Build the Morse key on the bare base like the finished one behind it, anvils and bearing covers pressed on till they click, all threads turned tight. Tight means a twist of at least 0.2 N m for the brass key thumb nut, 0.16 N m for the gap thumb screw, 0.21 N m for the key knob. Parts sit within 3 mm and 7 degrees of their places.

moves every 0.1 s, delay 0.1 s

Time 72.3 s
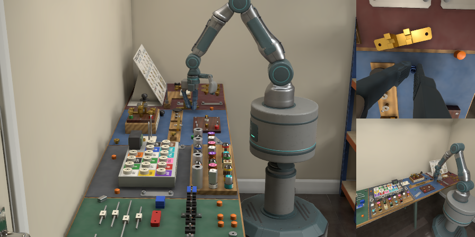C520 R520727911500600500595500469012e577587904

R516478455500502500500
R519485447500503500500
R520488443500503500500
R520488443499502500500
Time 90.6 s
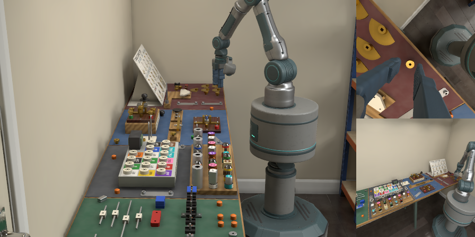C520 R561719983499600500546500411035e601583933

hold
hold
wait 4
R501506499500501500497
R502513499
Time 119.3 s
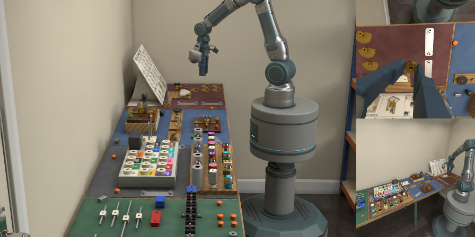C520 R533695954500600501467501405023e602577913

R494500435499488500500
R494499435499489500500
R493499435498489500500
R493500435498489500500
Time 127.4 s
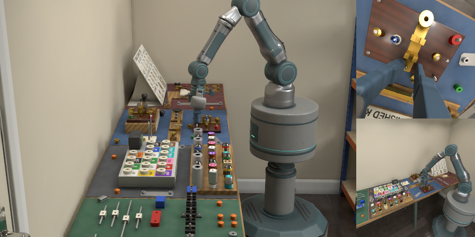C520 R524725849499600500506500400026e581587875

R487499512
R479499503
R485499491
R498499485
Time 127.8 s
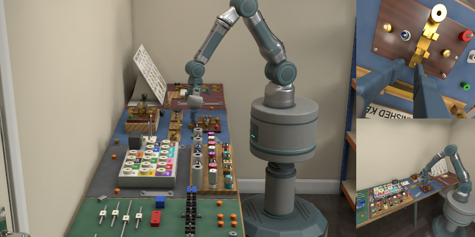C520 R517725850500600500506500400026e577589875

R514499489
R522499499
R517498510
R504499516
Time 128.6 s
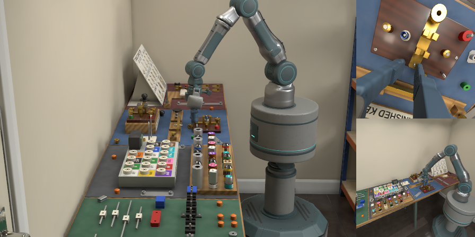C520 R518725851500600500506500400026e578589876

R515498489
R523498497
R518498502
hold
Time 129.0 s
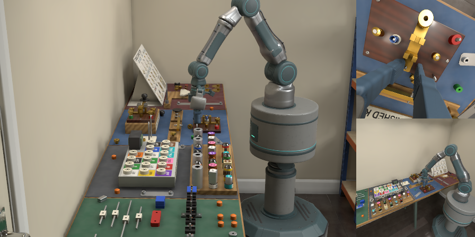C520 R524725848499600500506500400026e581588874

hold
hold
R500499509
R498499516
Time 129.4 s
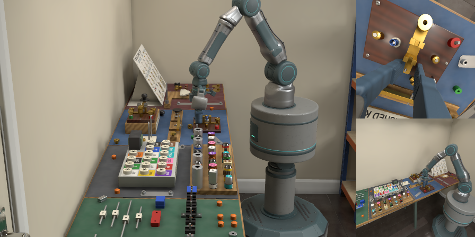C520 R524725849499600500506500400026e581588875

R487499513
R479499502
R484500491
R498499485
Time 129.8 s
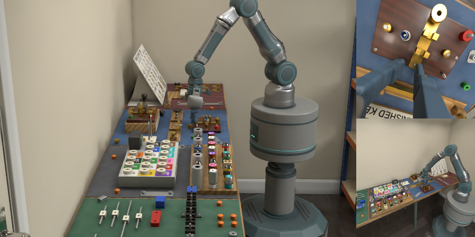C520 R517726850500600500506500400026e577590875

R515498490
R523498499
R517499510
R503499516
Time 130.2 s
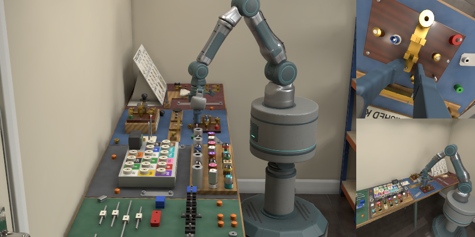C520 R524725848499600500506500400026e580588874

R487499512
R479499503
R485499491
R498499485
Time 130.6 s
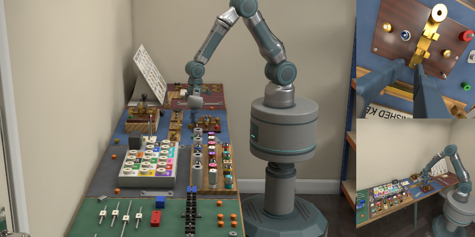C520 R517726851500600500506500400026e577590875

R514499489
R522499499
R517498510
R504499516
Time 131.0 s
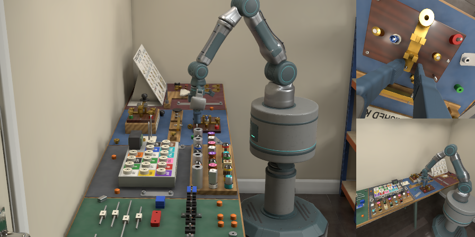C520 R524725849499600500506500400026e580588875

R488499512
R479500503
R484499492
R498499485
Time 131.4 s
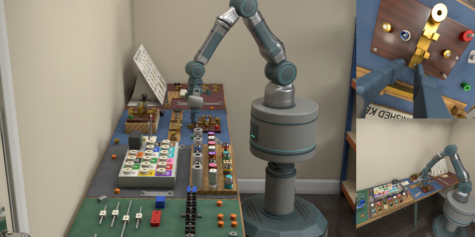C520 R517726851500600500506500400026e577590875

R515498489
R523498499
R517498510
R504499516
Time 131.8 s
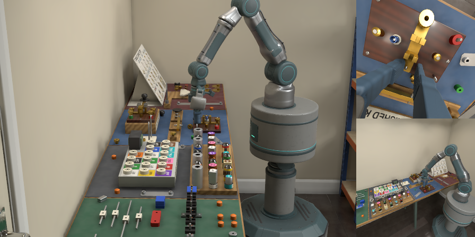C520 R524725849499600500506500400026e580588875

R487499512
R478499503
R484499491
R498499485
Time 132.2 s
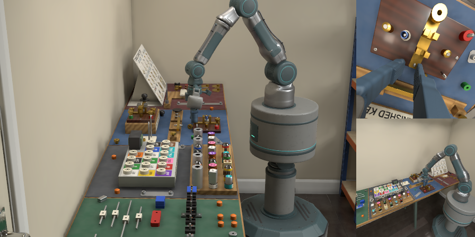C520 R518726851500600500506500400026e578589876

R515499489
R523498499
R517498510
R504499516
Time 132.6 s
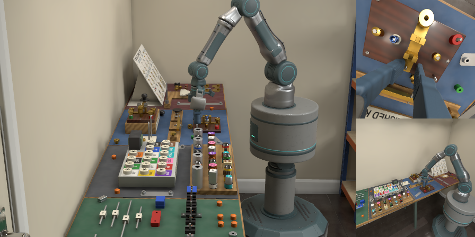C520 R524725849499600500506500400026e580588875

R487500512
R478499503
R484499492
R499498485
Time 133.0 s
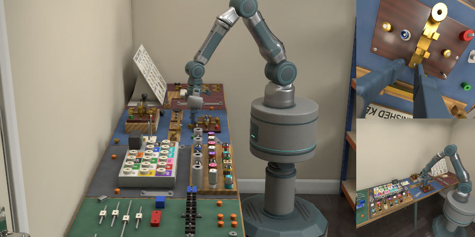C520 R517726851500600500506500400026e577590875

R515498489
R521498498
R508499506
R490499509500500500474
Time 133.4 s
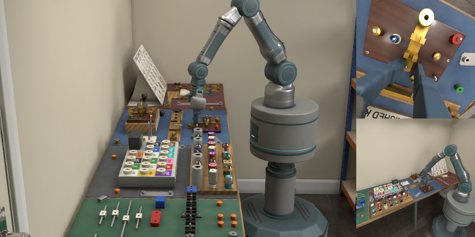C520 R522725848499600500506500400026e580588874

R487499507
R495499504
hold
hold
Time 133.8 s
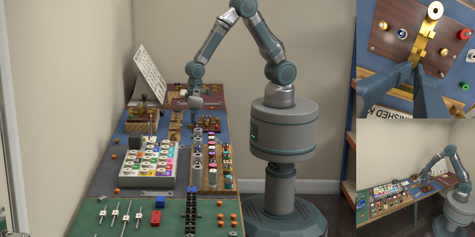C520 R519726850500600500506500400000e578589875

hold
hold
R501499501500503500500
R500499501500507500500
R499499502500515500500
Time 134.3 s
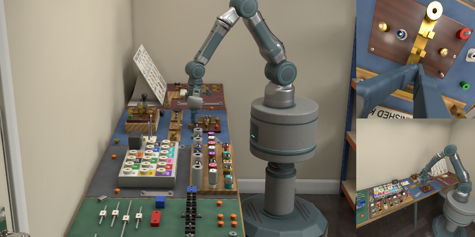C520 R519726850500600500501500400000e578589875

R498499502499522500500
R499499503499525500500
R499498503500525500500
R499498503500523500500
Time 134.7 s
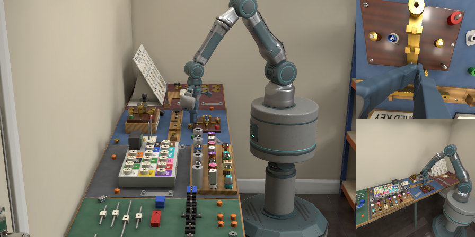C520 R518726851500600500472500404000e577589875

R499499503500521500500
R500499503500517500500
R500499502500514501500
R500499502500508501500
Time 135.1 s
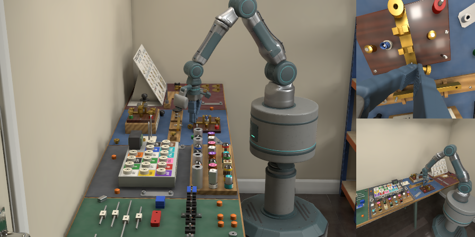C520 R517726852500600500446500416000e577590876

R501499501500503500500
hold
hold
R500491500500498500500
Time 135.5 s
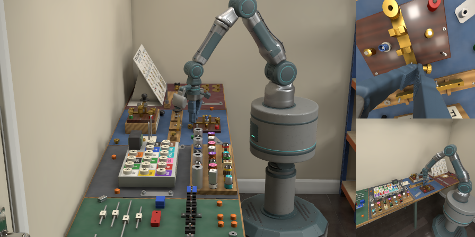C520 R517726852500600500442500419000e577589876

R499485498499495501514
R495488491497486502500
R491495485494477503528
R487499481493472503500
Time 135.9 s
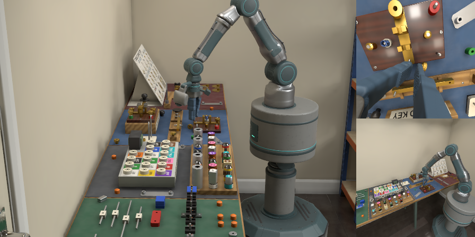C520 R515722848498600496458495409028e578588876

R487499481493471502504
R491501486494478501500
R495501492496486501500
R499501497
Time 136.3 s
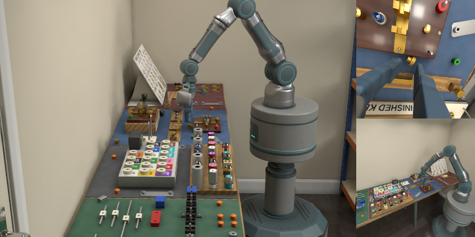C520 R511723843498599488487488402032e575590876

R500500499499498500500
R501499500
hold
hold
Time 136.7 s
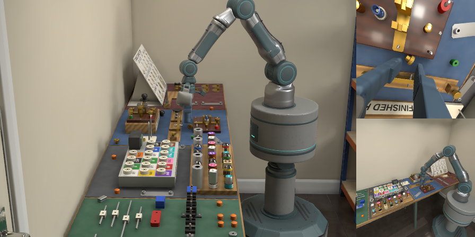C520 R511723842499599486491486401032e575591875

hold
R500507501
R500515501500501500500
R501519501
R501516501499500500497
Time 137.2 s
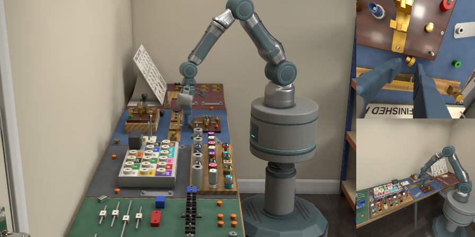C520 R510727842499599487490486401032e572593874

R501509502
R501502503500500501500
hold
R501498502
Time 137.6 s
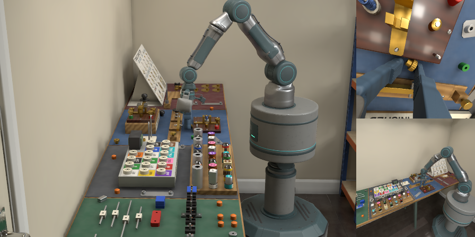C520 R511731842499599486491486401029e570594874

hold
R500499501500500500483
hold
hold
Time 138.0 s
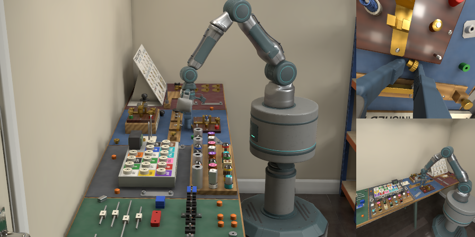C520 R511731843498599486490486401019e570594874

hold
R501499501500500500491
hold
hold
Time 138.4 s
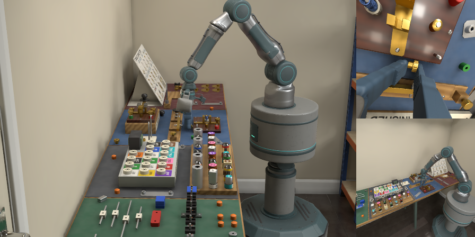C520 R511731843498599486491486401019e570594874

hold
R501489501
R502477503
R506465515498500500500
R511461529496499500500
